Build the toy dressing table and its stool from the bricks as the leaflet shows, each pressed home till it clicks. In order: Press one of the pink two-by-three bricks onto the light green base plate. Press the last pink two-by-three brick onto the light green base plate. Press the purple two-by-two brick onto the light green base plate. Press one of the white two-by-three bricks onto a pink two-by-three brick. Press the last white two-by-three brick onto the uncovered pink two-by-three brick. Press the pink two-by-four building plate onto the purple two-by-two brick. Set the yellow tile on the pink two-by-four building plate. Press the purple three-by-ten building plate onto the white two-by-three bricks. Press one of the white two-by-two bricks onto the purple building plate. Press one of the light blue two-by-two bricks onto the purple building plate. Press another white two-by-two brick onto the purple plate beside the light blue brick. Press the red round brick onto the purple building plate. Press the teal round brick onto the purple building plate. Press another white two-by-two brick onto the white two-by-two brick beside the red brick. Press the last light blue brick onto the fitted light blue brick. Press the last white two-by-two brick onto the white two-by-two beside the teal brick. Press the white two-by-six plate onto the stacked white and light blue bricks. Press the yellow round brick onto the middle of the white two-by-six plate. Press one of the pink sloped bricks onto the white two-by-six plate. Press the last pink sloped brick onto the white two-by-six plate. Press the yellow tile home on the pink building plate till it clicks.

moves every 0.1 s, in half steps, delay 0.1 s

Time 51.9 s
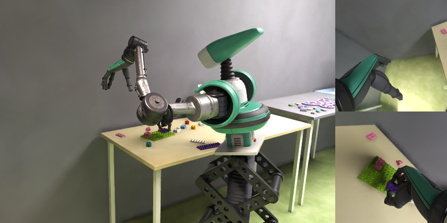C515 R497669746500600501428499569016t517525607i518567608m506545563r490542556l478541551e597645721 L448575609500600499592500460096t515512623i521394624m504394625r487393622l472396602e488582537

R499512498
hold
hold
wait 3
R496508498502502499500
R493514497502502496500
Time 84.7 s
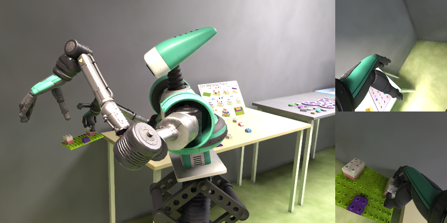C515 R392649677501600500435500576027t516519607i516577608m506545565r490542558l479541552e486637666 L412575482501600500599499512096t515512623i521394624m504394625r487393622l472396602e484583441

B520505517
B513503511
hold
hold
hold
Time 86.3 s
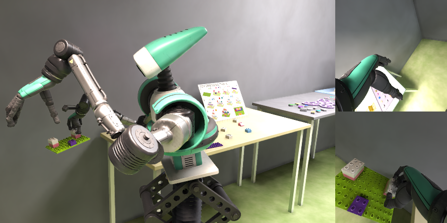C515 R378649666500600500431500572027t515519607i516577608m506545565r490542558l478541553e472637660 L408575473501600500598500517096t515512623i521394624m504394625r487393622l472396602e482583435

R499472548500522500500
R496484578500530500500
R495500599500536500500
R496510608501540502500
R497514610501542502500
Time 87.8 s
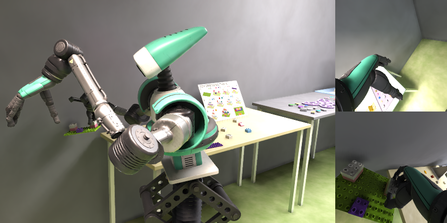C515 R390654730500600501516499599027t515518607i516577608m506545566r490542558l478541553e461623666 L408575473501600500598500517096t515512623i521394624m504394625r487393622l472396602e482583435

R596530547502542499500t502503499
R597532544502542499500
R597534544502542499500
R592538543500540500500
R578542536502536499500
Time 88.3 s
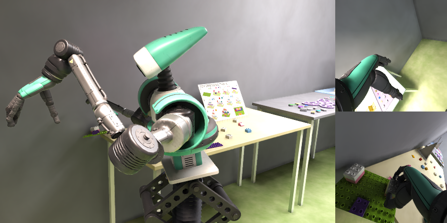C515 R414662742501600502549498587028t515518607i516577608m506545566r490542558l478541553e469626668 L409575473501600500598500517096t515512623i521394624m504394625r487393622l472396602e482583435

R562546528502530499500
R536546518502522499500
R513540511t505504500
R502536503l501500500
R498532504499502498500t505505499m500500499l501500499
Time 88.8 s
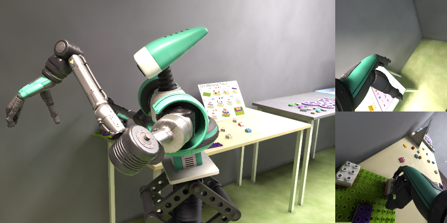C515 R427669748501600503567497574028t511517607i517576607m506545566r490542558l478541553e471627668 L409575472500600500598500517096t515512623i521394624m504394625r487393622l472396602e482583435

R498534504
hold
Rr500501499l500501500
hold
hold
R499524503496488500500t505510498i501492498m500499500
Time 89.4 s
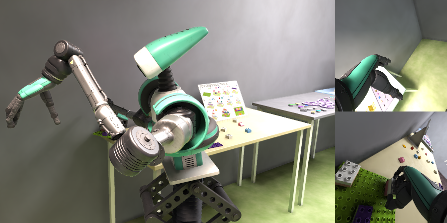C515 R427669748502600504567496574029t512517607i517576607m506545565r490543557l478541552e470627668 L409575472500600500598500517096t515512623i521394624m504394625r487393622l472396602e482583435

R501514502494474501500t505516496i501486496r500499500e540512504
R502506503494464501500t505519495i502483495m500500499
R502500503495466503500t503519494m500500498r500500499l500500499
R500492500497478502500i503482494
R500488496
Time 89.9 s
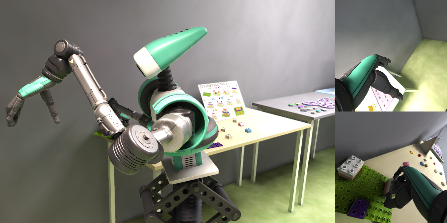C515 R428669748500600501549499587027t517519607i516576607m506545564r490542557l478541552e478630669 L409575474500600500599500517096t515512623i521394624m504394625r487393622l472396602e482583435

R505480492498498501500m500500499r500501499
R512478493
R521476492500494500500
R525478492500490500500t499517494
R528482492500488500500
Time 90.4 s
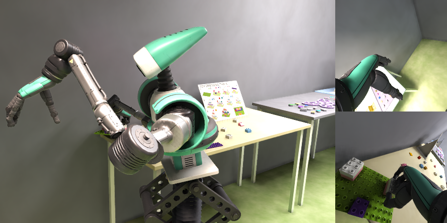C515 R431664747500600500545500589027t517519607i516576607m506545563r490543556l478541551e482631669 L408575473500600500598500517096t515512623i521394624m504394625r487393622l472396602e482583435

R526484496500488500500
R517492497
hold
R500502500
hold
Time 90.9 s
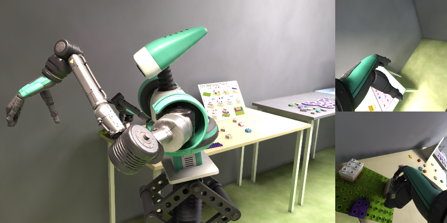C515 R435661745500600500540500592027t515519607i516576608m506545563r490543556l478541551e488633668 L409575473500600500598500517096t515512623i521394624m504394625r487393622l472396602e482583435

hold
hold
R508500502501496502500
R518498506501492502500t499517494i504481492
R531494509500486500500
R543492513500480500500
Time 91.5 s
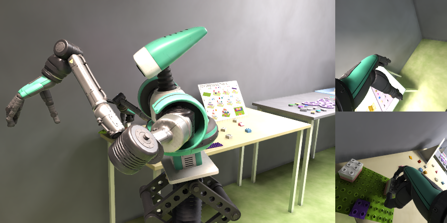C515 R437660746500600500536500593027t515519607i517576608m506545563r490543556l478541551e490633667 L408575473501600500598500517096t515512623i521394624m504394625r487393622l472396602e482583435

R561488519501472502500e555502494
R574486521501466502500e565502491
R580482524500464500500e565498491
R581484525500464500500
R580482524501464502500
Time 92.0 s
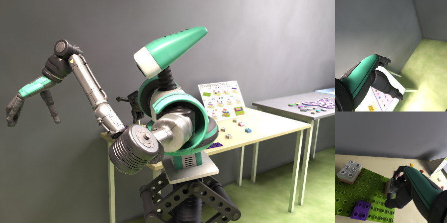C515 R453657751500600500510500599027t514519607i518576608m506545563r490543556l478541551e503635665 L409575473501600500598500517096t515512623i521394624m504394625r487393622l472396602e482583435

R580482524501464502500
R580484524503464501500
R581486525502464499500
R583494524500464500500
R580502524500464500500
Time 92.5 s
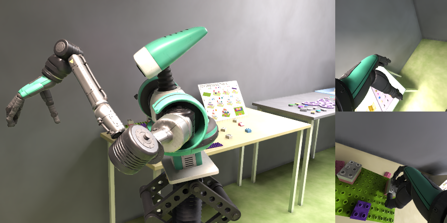C515 R474652758500600500479500598027t514519608i518576608m506545563r490543556l478541551e515633662 L409575473500600500598500517096t515512623i521394624m504394625r487393622l472396602e482583435

R575520522500464500500
R566536520502464499500
R547546516500468500500
R527548509500474500500
R509540504501482502500
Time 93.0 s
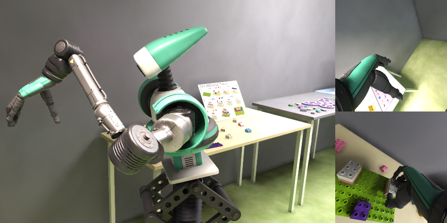C515 R490659763499600500451500587027t514519607i518576608m506545563r490543556l478541551e520630663 L409575473500600500598500517096t515512623i521394624m504394625r487393622l472396602e482583435

R503534501503488501500
R502524499500494500500
R502520499
R500518500
R500518500500498500500
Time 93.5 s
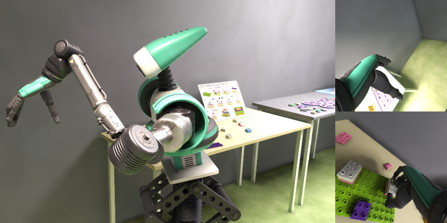C515 R490666763499600500444499583027t514519608i518576608m506545563r490543556l478541551e520631663 L409575473500600500598500517096t515512623i521394624m504394625r487393622l472396602e482583435

R500518500
R500518500
R500518500
R500518500
R500516500
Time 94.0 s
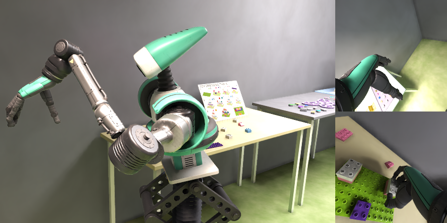C515 R490670763499600500444499583027t514519607i518577608m506545563r490543556l478541551e519631662 L409575473500600500598500517096t515512623i521394624m504394625r487393622l472396602e482583435

R500512500
R500510500
hold
R500510500
hold
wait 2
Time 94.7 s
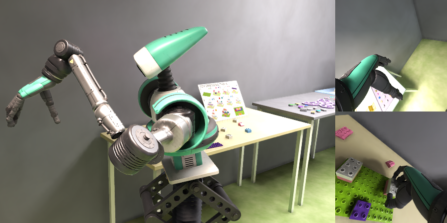C515 R490672763499600501443499582027t513519607i518576607m506545563r490543556l478541551e518632662 L409575473500600500598500517096t515512623i521394624m504394625r487393622l472396602e482583435

hold
Rt500509498i501490497
R500508500t500501500i500499500
R500506500t499499500i500501500
R502502499t499499500i500502500
R502500499t499498501i500502502
R500494500t500497502i500502503
R500478500t500493508i499507510m500499504r500498503l500499501
R497462499500502500500t501494507i498505508m500498507r500499503l501497503
R489454490500512500500t501496505m500498507r500498507l501498505
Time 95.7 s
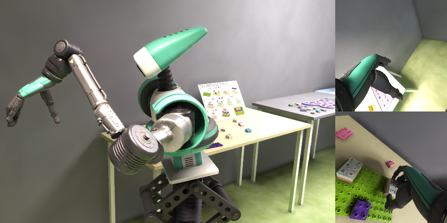C515 R490670763499600500444499583034t513514611i517582612m506544564r490543557l478541552e519632662 L409575473501600500598500517096t515512623i521394624m504394625r487393622l472396602e482583435

R477458481500524500500t502498502m500500506
R461472467500534500500i499500500m500501504r500500504l500500502
R451484462500534500500m500501503r500500502l500500502
R464494472500524500500r500500502
R484498489m500500501
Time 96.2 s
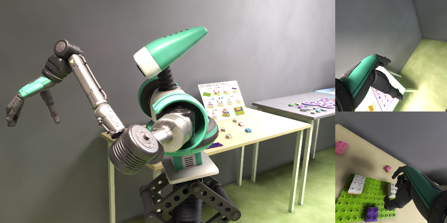C515 R483661757499600501461499592040t515509616i515585617m506543573r490541564l478539557e520635658 L409575473500600500598500517096t515512623i521394624m504394625r487393622l472396602e482583435

Rl500500502
Rr500499501
hold
hold
R479504480500516500500t500502496i500497496
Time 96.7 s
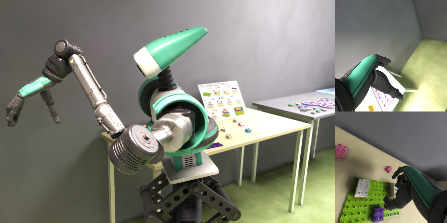C515 R481660756499600501466499594040t515509616i515585617m506543574r490540566l478539559e520636657 L409575473500600500598500517096t515512623i521394624m504394625r487393622l472396602e482583435

R455504462500530500500t500505493i500495493
R439506453500540500500t501504493i501496493
R433506459499540498500t501504494i501496494
R430510466497540499500t501504497i501496497
R427510472500540500500t500501499i500499500
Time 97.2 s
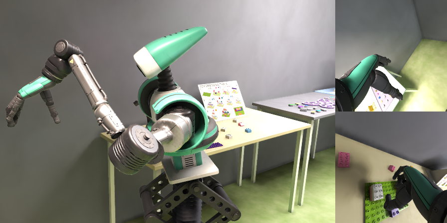C515 R471661748500600501489499599032t516514608i516579609m506543574r490540566l478539560e516641654 L409575473501600500598500517096t515512623i521394624m504394625r487393622l472396602e482583435

R425510480500540500500t500505499i500496499m500500499r500500499l501500499
R423508489500540500500t500502499i500498499m500500501r499500500l501500500e441494529
R422510499500540500500t500503499i500497499m499500500
R424510506500540500500t501500500i500501500m500500501r500500501
R423510512500538500500i500501500
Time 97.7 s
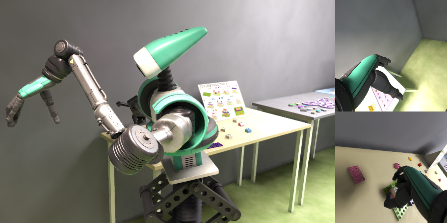C515 R452663743500600502524498597025t516519606i516574607m506543574r490540566l479539559e501642658 L409575473501600500598500517096t515512623i521394624m504394625r487393622l472396602e482583435

R423512516500538500500t500499500
R424516518500540500500
R428518516500540500500
R440524513500534500500
R455530511502528499500
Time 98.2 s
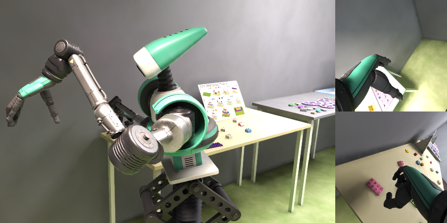C515 R433666747501600502556498583026t516519606i516575607m506543575r490540566l479539559e478634665 L409575473500600500598500517096t515512623i521394624m504394625r487393622l472396602e482583435

R475534506500518500500
R490532504500510500500
R498526501
R498516501
hold
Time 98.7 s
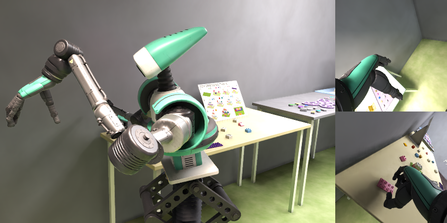C515 R427673748502600502568497574026t516519606i516575607m506543575r490540566l479539559e468628666 L409575473500600500598500517096t515512623i521394624m504394625r487393622l472396602e482583435

hold
hold
R500514507
R497528511501500502500
R497534511
R498530508
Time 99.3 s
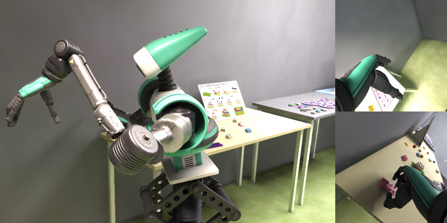C515 R427676749502600502567497574026t516519606i516575607m506543575r490540566l479539559e467628666 L409575473500600500598500517096t515512623i521394624m504394625r487393622l472396602e482583435

R499522505502502499500
R499516503
R498510501
Rt501500500
hold
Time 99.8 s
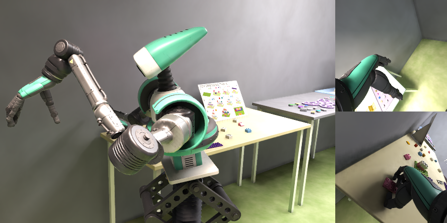C515 R426680750502600503568497573026t516519606i516575607m506543575r490540566l479539559e464626666 L409575473500600500598500517096t515512623i521394624m504394625r487393622l472396602e482583435

hold
R500510500t501504500i500495500
hold
hold
R501510502i501496500
Rt501503501i501496501
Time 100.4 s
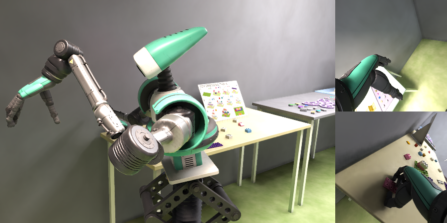C515 R426680750502600503568497573021t516521606i517571607m506543575r490540566l479539559e464626666 L409575473500600500598500517096t515512623i521394624m504394625r487393622l472396602e482583435

Rt500501501i500496501
Rt500497501i500495501
Rt500498500i500499500
Rt501505499i501496498m500500499r500500499l500500499
Rt501511498i501493497m500500497r500500497l500500497
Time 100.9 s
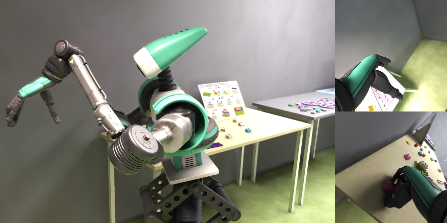C515 R426680751502600503568497573019t516521606i518565608m506543574r490540566l479539559e464626666 L409575473500600500598500517096t515512623i521394624m504394625r487393622l472396602e482583435

Rt501514497i502490495
Ri502489495m500500497r500500497l501501497
R500504500t501513496i502487494m500500497r500500497l501501497
R500494500t501512496m500500497r500500497
R501478502m500500497r500500497l500500498
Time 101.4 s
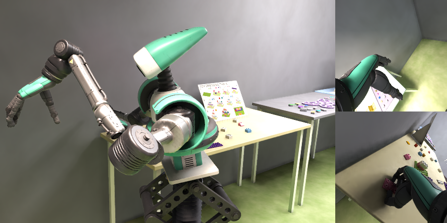C515 R426680750502600503568497573016t517524607i517566608m506544570r490540562l479540555e464626666 L409575473500600500598500517096t515512623i521394624m504394625r487393622l472396602e482583435

R501458502
R500440500m500500497r500501497l500500498
R500436500
R500446500m500500497l500501498
R501464502m500500497r499501498
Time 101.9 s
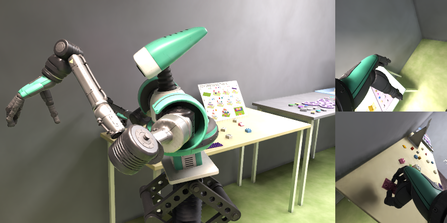C515 R426667750502600503568497573016t517524607i517566608m506544566r490541558l479540552e466626667 L409575473500600500598500517096t515512623i521394624m504394625r487393622l472396602e482583435

R500482500
Rm500501499r500501499l500501499
hold
Rr500502499
hold
R500498500
R500488500
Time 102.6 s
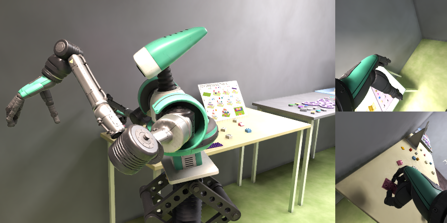C515 R426663750502600503568497573016t517524607i517566608m506545563r490543556l478542551e467625668 L409575473500600500598500517096t515512623i521394624m504394625r487393622l472396602e482583435

R495476491500494500500
R485470476498488501500
R473472451498480501500e520520495
R460476431498474501500
R452482417498470501500
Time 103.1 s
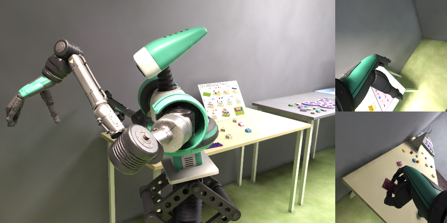C515 R422657744501600502560497580016t517524607i517566608m506545563r490543556l478542551e469627667 L409575473501600500598500517096t515512623i521394624m504394625r487393622l472396602e482583435

R449488412498470501500
R448492410498470501500
R449494409496470500500
R453494419496472500500t499512494
R461496432496476500500
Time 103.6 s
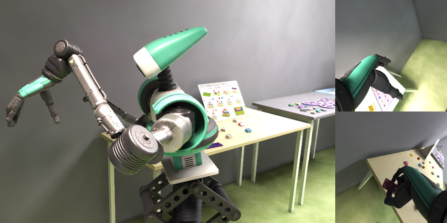C515 R410653721500600501538499593016t517525607i517566608m506545563r490543556l478542551e472636662 L409575473501600500598500517096t515512623i521394624m504394625r487393622l472396602e482583435

R470498450498482501500
R480500468498488501500
R489502481
hold
R500502500500498500500
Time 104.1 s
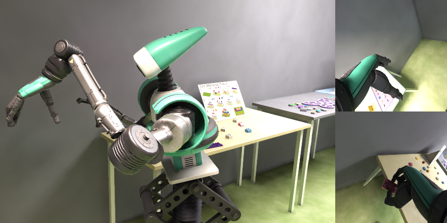C515 R404653711500600500527500596016t517525607i517567608m506545563r490543556l478542551e472638659 L409575473500600500598500517096t515512623i521394624m504394625r487393622l472396602e482583435

hold
hold
R500502500
B495500500
B486501499
B475502498
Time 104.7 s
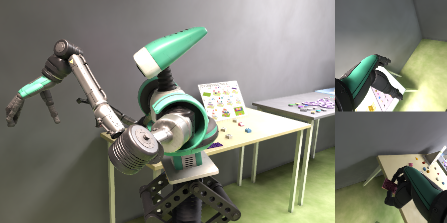C515 R404653712500600500526500597016t517525607i517567608m506545563r490543556l478542551e472638659 L409575473501600500598499517096t515512623i521394624m504394625r487393622l472396602e483583435

B465503498
B456504498
B448504497
B441505496
B435505496
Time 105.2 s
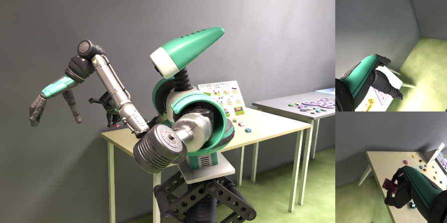C515 R424653714500600500527500596016t517525607i517567608m506545563r490543556l478542551e491638661 L426575476501600500599499517096t515512623i521394624m504394625r487393622l472396602e500583437

B431506496
B428506495
B427506495
B427506495
B429506496
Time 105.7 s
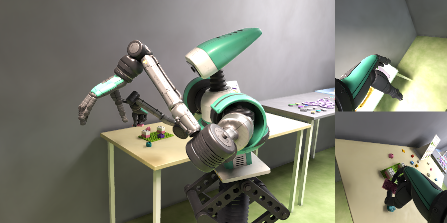C515 R461653719500600500528500596016t517525607i517567608m506545563r490543556l478542551e528638665 L460575481500600500599500515096t515512623i521394624m504394625r487393622l472396602e533583441

B432505496
B437505496
B443505496
B450504497
B459503498
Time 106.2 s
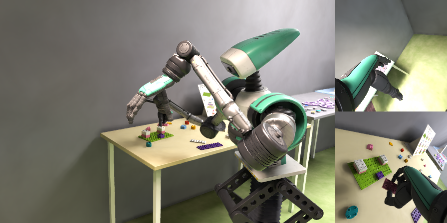C515 R497653723500600500530500595016t517525607i517567608m506545563r490543556l478542551e562638668 L493575485500600500599500514096t515512623i521394624m504394625r487393622l472396602e564583444

B469502498
B479502498
B489501499
B496499500
B498494500
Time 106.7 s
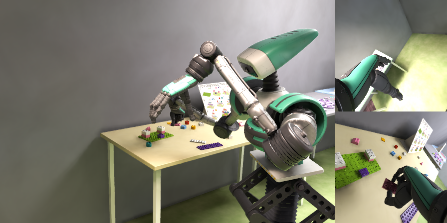C515 R513653725500600500530500595016t517525607i517567608m506545563r490543556l478542551e578638669 L507575486500600500599500513096t515512623i521394624m504394625r487393622l472396602e578583445

B495489500
B491483499
B488478499
B486473498
B484469498
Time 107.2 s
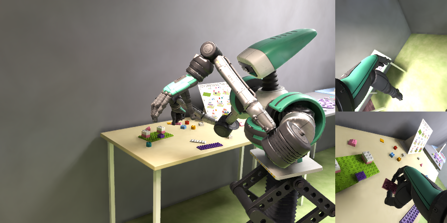C515 R514653730500600500531500595016t517525607i517567608m506545563r490543556l478542551e580638675 L508575491501600500599499513096t515512623i521394624m504394625r487393622l472396602e580583452

B482464498
B480460498
B478457498
B476455497
B475453497
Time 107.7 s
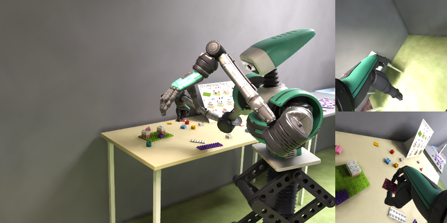C515 R523653751500600500531500595016t517525607i517567608m506545563r490543556l478542551e588638695 L514575513501600500599499512096t515512623i521394624m504394625r487393622l472396602e586583472

B475451497
Rt500512494i503487495 B475450498
B474450497
B474450497
B474451497
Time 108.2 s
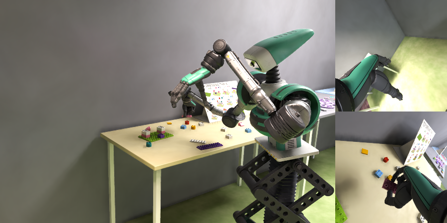C515 R534653779500600500532500595016t516525607i519567609m506545563r490543556l478542551e598638722 L523575540501600500599499511096t515512623i521394624m504394625r487393622l472396602e595583498

B476452498
B477455497
B478457497
B479461498
B482464499
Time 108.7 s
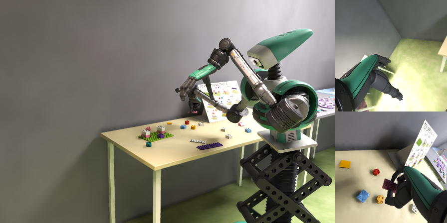C515 R545653805500600500533500594015t516526606i519567609m506545563r490543556l478542551e609638747 L532575567500600500599500510096t515512623i521394624m504394625r487393622l472396602e603583523

B484469498
B486473498
B489479499
B492483500
B494489499
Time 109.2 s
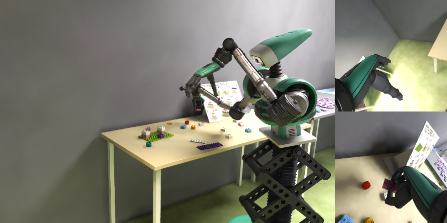C515 R552653820500600500534500594015t516526606i519567609m506545563r490543556l478542551e615638763 L538575582500600499600500510096t515512623i521394624m504394625r487393622l472396602e608583539

Rt502511495i501485493
hold
hold
hold
hold
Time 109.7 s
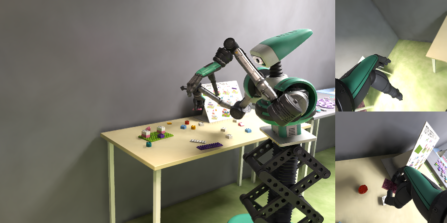C515 R554653824500600500534500594015t517526607i518567609m506545563r490543556l478542551e617638766 L539575586500600500600500509096t515512623i521394624m504394625r487393622l472396602e609583542

hold
hold
hold
R499490498
R496478498500498500500
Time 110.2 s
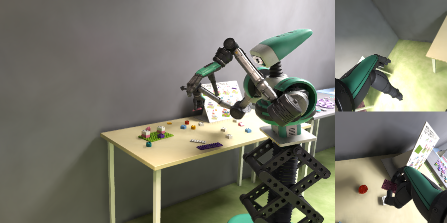C515 R554653824500600500534500594015t517526607i518567609m506545563r490543556l478542551e617638766 L539575586500600500600500509096t515512623i521394624m504394625r487393622l472396602e609583542

R479468492500492500500
R455470483500484500500
R424478471500476500500
R403492463502472499500
R392502458503470501500
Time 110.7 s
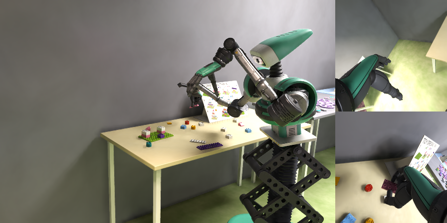C515 R545646821500600500524500597015t517526607i518567609m506545563r490543556l478542551e611635767 L539575586500600500600500509096t515512623i521394624m504394625r487393622l472396602e609583542

R391510456501470502500
R390512455499470503500
R390514455501470502500
R393514448501470502500
R400518439501470502500
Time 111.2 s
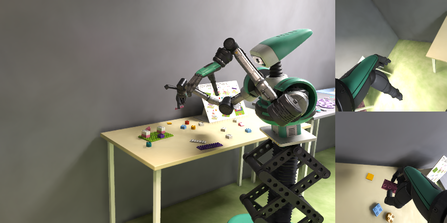C515 R518647810501600501499499600015t517526607i518567609m506545563r490543556l478542551e596630763 L539575586500600500600500509096t515512623i521394624m504394625r487393622l472396602e609583542

R412520425501470502500
R425520412501470502500
R442522402499468503500
R459522394499468503500e496518474
R474526389501470502500e505524478
